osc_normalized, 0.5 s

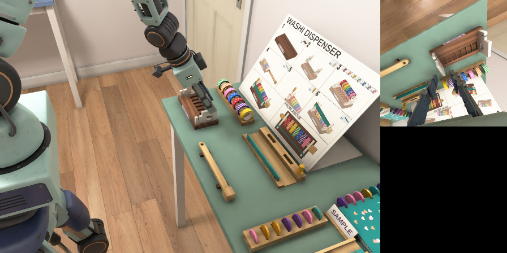R 519 181 94, 46 -2 -89, 17 98 6, 38. Base. Camera 212 -503 672, 25 70 -67, 94 -34 0

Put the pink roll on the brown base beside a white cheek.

[0.171, 0.136, 0.038, 0.208, 0.050, -0.491, 0.21, 0.000, 0.000, 0.000]
